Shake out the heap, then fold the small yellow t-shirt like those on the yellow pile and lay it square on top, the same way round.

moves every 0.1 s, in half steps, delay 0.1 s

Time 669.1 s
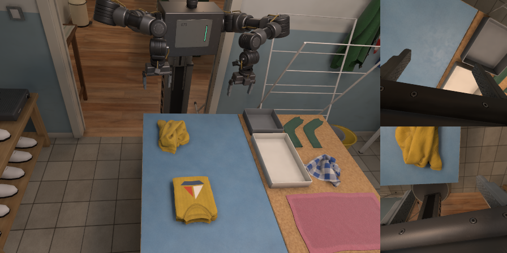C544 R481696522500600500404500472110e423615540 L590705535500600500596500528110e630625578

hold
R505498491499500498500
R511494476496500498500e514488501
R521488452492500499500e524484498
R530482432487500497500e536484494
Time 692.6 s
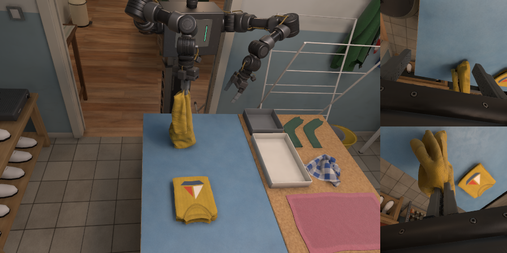C544 R515679492507598482587485453003e459604538 L580716545462592488519495402110e649628592

R515450506494538487500e495474519 L516496513496504508500
R514450504494538487500e499468524 L516494513496504508500
R515450506494536487500e501470523 L516496513498502507500
R513450507494536487500e500476518 L517494512498502507500
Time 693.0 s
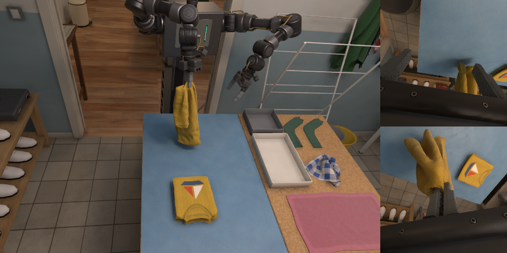C544 R518669493510597476571476433003e458599542 L583716547457589487517494402110e654630598

R515450506496536485500e501480517 L514496511496502508500
R514450504496538485500e505474522 L513496510496502508500
R515452506496536485500e510470528 L512496511496502508500
R515452506494536487500e511472527 L514496511496502508500
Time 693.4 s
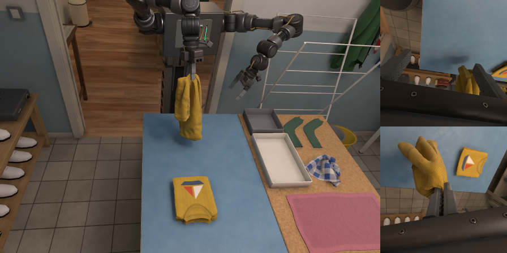C544 R521660494513595470550468419003e458594546 L586715549452587486516493402110e659632603

R515452506494536487500e513476523 L514496511496502508500
R514452504494538487500e516474523 L513496510496502508500
R514456504496536488500e518472529 L510496510498502507500
R511462504497530490500e517478525 L509498508497502505500
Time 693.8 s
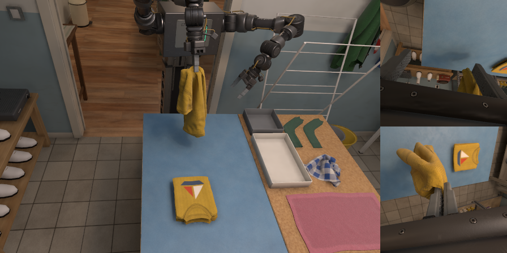C544 R524651495513592464526462411003e461589551 L589714551448584484515491402110e663634609

R507472502497522493500e511486517 L507496505498502504500
R504484502498512494500 L504498502
hold
hold
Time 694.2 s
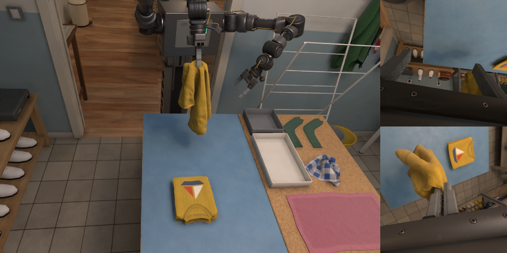C544 R526645496512591460509459409003e463586554 L591714553445582484514490402110e665635612

R499500498
hold
hold
hold
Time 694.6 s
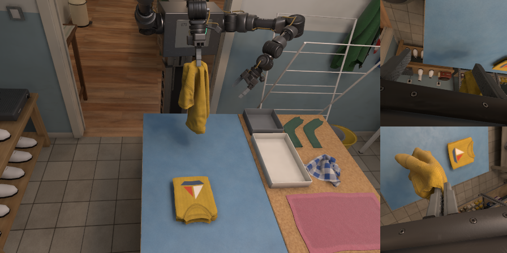C544 R526645496512591460509459409003e463586554 L590714552445582484514490402110e665635612

hold
L498500501
hold
hold
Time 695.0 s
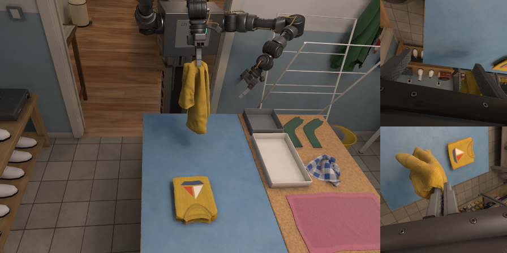C544 R526645496512591460509459409003e463586554 L590714552445582484514490402110e665635612

hold
hold
hold
hold
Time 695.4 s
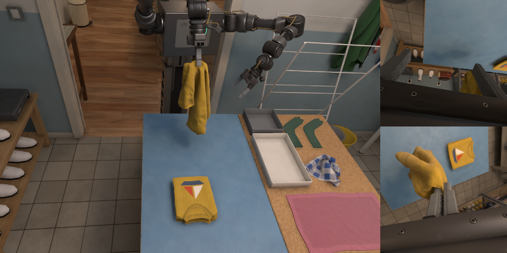C544 R526645496512591460509459409003e463586554 L590714553445582484514490402110e665635612

hold
hold
hold
hold
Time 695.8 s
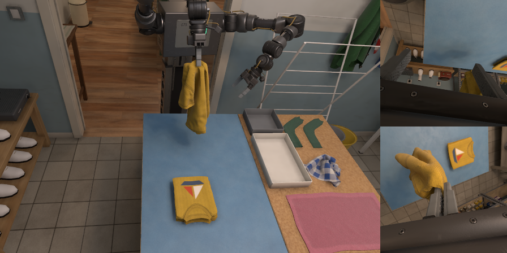C544 R526645496512591460509459409003e463586554 L590714553445582484514490402110e665635612

hold
hold
hold
R494456518e501474533
R492436525e504460549
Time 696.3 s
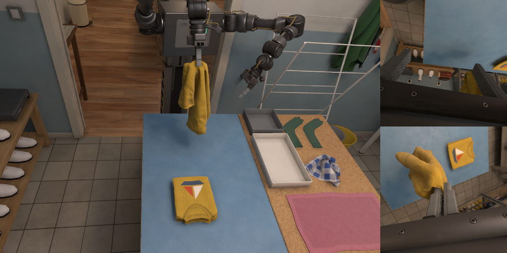C544 R526645496512591460509459409003e463586554 L590714553445582484514490402110e665635612

R508528478e515508493
R521636431e525566426
R504552476e503522475
R484400549e479444563
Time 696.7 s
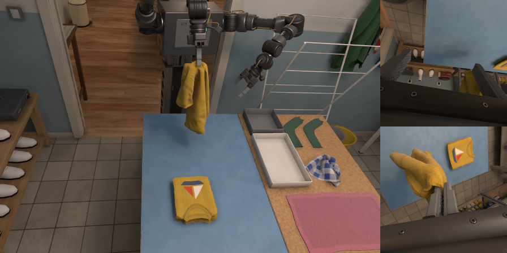C544 R527649493512591460509459409003e466587553 L590713554445582483514490402110e665635612

R491442530e488472530
R512592470e522554441
R504552486e512528467
R489410540e486450558
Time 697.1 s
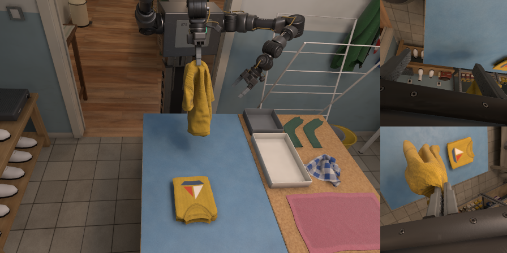C544 R526648495512591459509458410003e465586554 L590713554445582484514490402110e665635611

R494456512e490474526
R515610452e524562434
R512608457e518556436
R498486507e492486512
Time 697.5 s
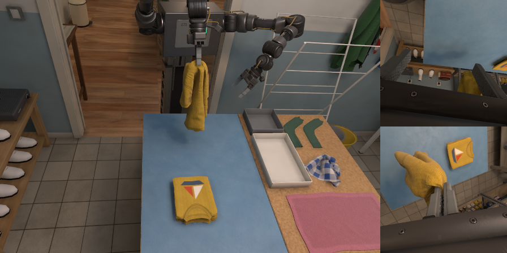C544 R526648494512591459509458410003e465587554 L590713554445582484514490402110e665635611

R488426536
R489452537
hold
hold
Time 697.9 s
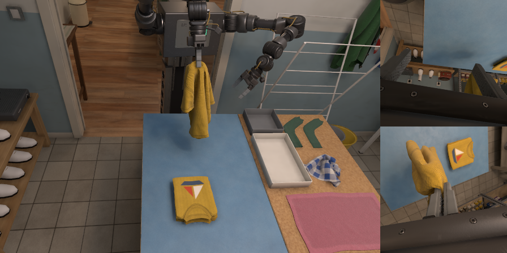C544 R526645496513591460509459409003e463584556 L590714552445582484514490401110e665635611

hold
hold
hold
hold
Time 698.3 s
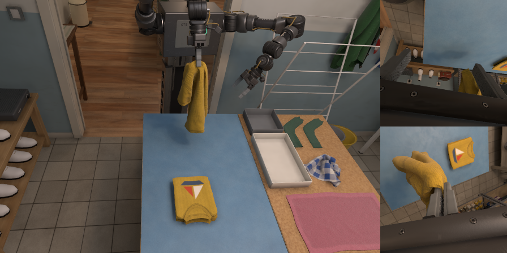C544 R526645495512591460509459409003e463584556 L591714552445582484514491401110e665635612

hold
hold
hold
hold
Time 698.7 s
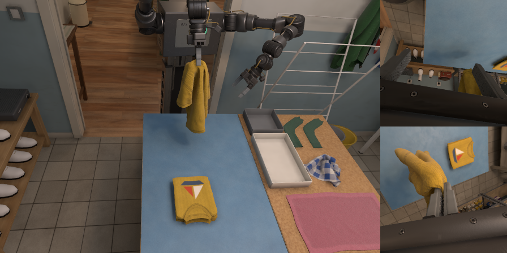C544 R526645496512591460509459409003e463584556 L590713553445582484514490402110e665635612

hold
hold
hold
hold
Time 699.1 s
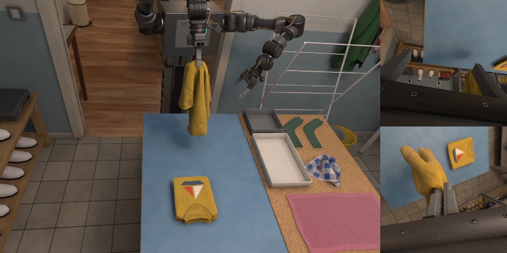C544 R526645496512591460509459409003e463584556 L590714553445582484514490402110e665635612

hold
hold
hold
hold
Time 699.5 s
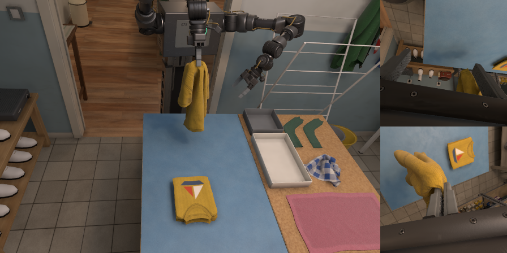C544 R526645496512591460509459409003e463584556 L590714552445582484514490402110e665635612

hold
hold
hold
hold
